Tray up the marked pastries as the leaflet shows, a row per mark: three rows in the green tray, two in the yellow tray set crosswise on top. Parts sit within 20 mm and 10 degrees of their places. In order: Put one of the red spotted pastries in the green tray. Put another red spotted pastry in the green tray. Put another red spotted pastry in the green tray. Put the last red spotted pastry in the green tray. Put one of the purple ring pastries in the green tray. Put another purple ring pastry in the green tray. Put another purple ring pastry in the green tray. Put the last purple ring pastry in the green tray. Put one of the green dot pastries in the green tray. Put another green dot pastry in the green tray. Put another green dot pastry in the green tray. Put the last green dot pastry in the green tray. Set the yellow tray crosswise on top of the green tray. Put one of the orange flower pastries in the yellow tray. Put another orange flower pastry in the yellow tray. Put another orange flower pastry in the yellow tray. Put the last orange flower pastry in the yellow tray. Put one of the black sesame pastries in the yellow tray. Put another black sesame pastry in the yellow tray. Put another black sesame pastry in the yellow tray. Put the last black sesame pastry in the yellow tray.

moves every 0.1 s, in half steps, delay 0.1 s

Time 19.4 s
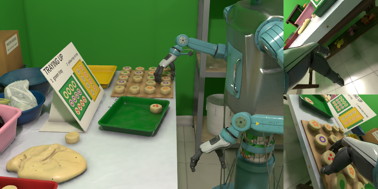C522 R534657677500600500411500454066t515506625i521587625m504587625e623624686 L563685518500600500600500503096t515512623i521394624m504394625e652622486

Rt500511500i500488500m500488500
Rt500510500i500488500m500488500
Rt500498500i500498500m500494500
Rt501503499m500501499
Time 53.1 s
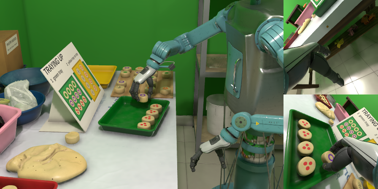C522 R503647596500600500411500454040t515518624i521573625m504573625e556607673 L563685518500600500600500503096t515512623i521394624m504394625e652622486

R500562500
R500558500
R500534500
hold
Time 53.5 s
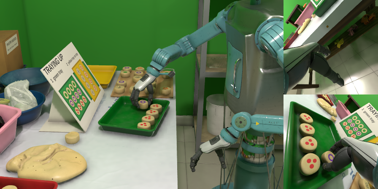C522 R502658597500600500411500454040t515518624i521573625m504573625e559611672 L563685518500600500600500503096t515512623i521394624m504394625e652622486

R500504500
R500500500
hold
Rt500507499i500496499
Rt500502500i500499500m500499500
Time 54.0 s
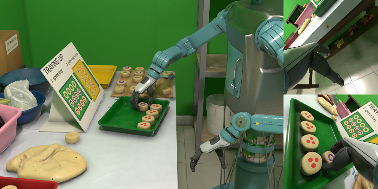C522 R503659596500600500411500454040t515518624i521573625m504573625e559611672 L563685518500600500600500503096t515512623i521394624m504394625e652622486

Rt500499500i500501500m500501500
Rt500499500i500501500m500502500
Rt500498500i500502500m500502500
Rt500498500i500502500m500503500
Rt500495500i500506500m500507500
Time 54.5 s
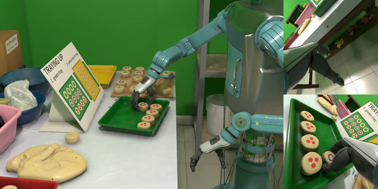C522 R503659596500600500411500454047t515515624i521576625m504577626e559611672 L563685518500600500600500503096t515512623i521394624m504394625e652622486

Rt500491500i500510500m500511500
Rt500493500
Rt500496500
hold
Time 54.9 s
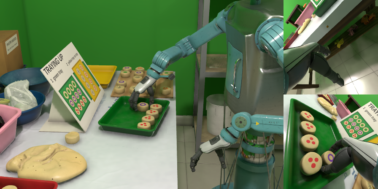C522 R503659596500600500411500454064t515507624i521586625m504586625e559611672 L563685518500600500600500503096t515512623i521394624m504394625e652622486

hold
R500496500
R500476500
R499452502
R496426511e480466514
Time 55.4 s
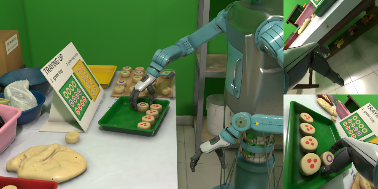C522 R503654597499600500411500454064t515507624i521586625m504587625e558610673 L563685518500600500600500503096t515512623i521394624m504394625e652622486

R490414524e480454523
R481424550500502500500
R473444573
R465470589501502498500
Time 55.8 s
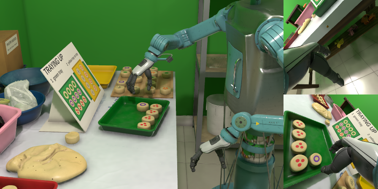C522 R499638606499600500411499455064t515507624i521586625m504587625e557601681 L563685518500600500600500503096t515512623i521394624m504394625e652622486

R461488596501502498500
R460498598500504500500
R462500599
R462500599500502500500
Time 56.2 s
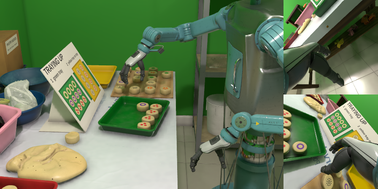C522 R490636627500600500410500456064t515507624i521586625m504587625e562595690 L563685518500600500600500503096t515512623i521394624m504394625e652622486

R460502598500502500500
R460506598500504500500
R462510599
R463520595500502500500
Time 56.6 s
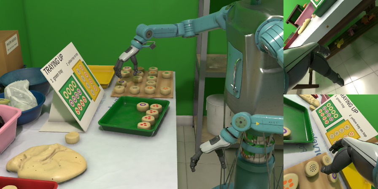C522 R481638651500600500409500458064t515507624i521586625m504587625e566592695 L563685518500600500600500503096t515512623i521394624m504394625e652622486

R465530589500502500500
R472542571e499502497
R481548549502502501500
R489542526
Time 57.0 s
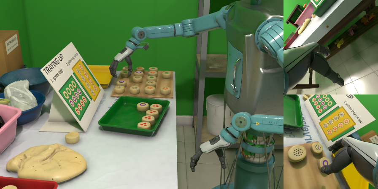C522 R476646664500600500409500459064t515507624i521586625m504587625e566593695 L563685518500600500600500503096t515512623i521394624m504394625e652622486

R497530509
R499514502
hold
hold
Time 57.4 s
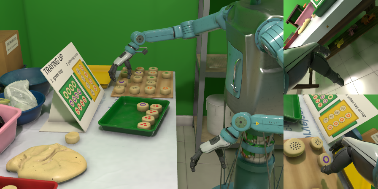C522 R475650665500600500409500459064t515507624i521586625m504587625e566594694 L563685518500600500600500503096t515512623i521394624m504394625e652622486

hold
R500522500t500498500i500503500m500502500
R500542500
R500540500
R497522501
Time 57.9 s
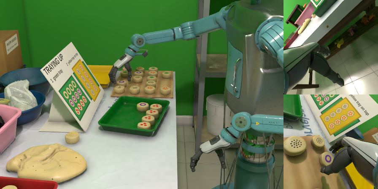C522 R475656665500600500409500459068t515505624i521588625m504588625e566597692 L563685518500600500600500503096t515512623i521394624m504394625e652622486

hold
R501502498
hold
hold
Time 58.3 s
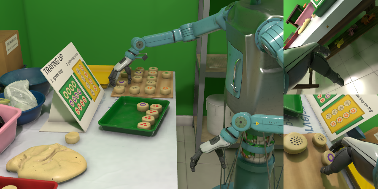C522 R475657665500600500409500459068t515505624i521588625m504588625e565597692 L563685518500600500600500503096t515512623i521394624m504394625e652622486

Rt500503500i500496500m500497500
Rt500508500i500491500m500492500
Rt500512500i500487500m500488500
Rt500511500i500488500m500488500
Rt500510500i500488500m500487500
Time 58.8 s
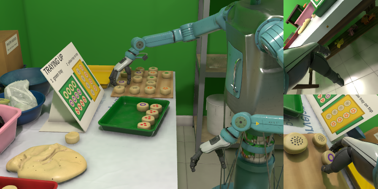C522 R475657665500600500409500459050t515514625i521578625m504579626e565597692 L563685518500600500600500503096t515512623i521394624m504394625e652622486

Rt500501500i500499500m501500500
Rt501506499i500499499m501501499
Rt501510498i500498499
R500496500m500499499
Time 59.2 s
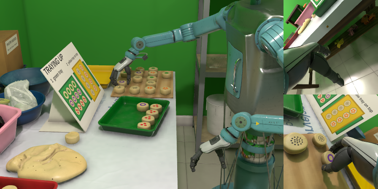C522 R475657665500600500409500459047t515515625i521577625m504577626e565597692 L563685518500600500600500503096t515512623i521394624m504394625e652622486

R500476500t500509499i500493499m500495499
R501452496i500492499m500494499
R507440473
R515442444m500496499
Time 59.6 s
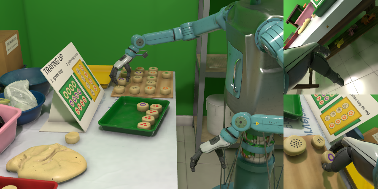C522 R476650664500600500409500460044t515516624i522575625m504576625e566594694 L563685518500600500600500503096t515512623i521394624m504394625e652622486

R522464417500498500500
R525488403
R527500397498498499500t501510499e487510483
R527500397498496499500
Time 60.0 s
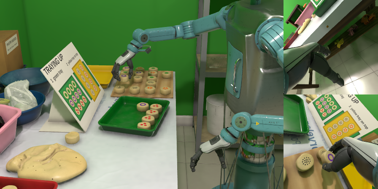C522 R480644646500600500409500459042t515517624i522574625m504575625e564595692 L563685518500600500600500503096t515512623i521394624m504394625e652622486

R529500396
R529500396500496500500
R527500397i499494500m500496500
R527500397500498500500
